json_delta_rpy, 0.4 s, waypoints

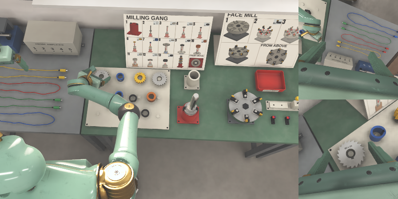R 614 -108 52, 62 -36 -70, -51 -86 -1, 98. L 481 156 415, 0 0 -100, 0 100 0, 110. Base. Camera 11 -350 1301, 34 0 -94, -5 -100 -1

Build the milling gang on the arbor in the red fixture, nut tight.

{"right": {"position": {"x": -0.8, "y": -2.7, "z": -30.3}, "rotation": {"roll": 0.1, "pitch": 0.0, "yaw": 0.1}}, "left": {"position": {"x": 0.3, "y": 0.1, "z": -0.3}}}
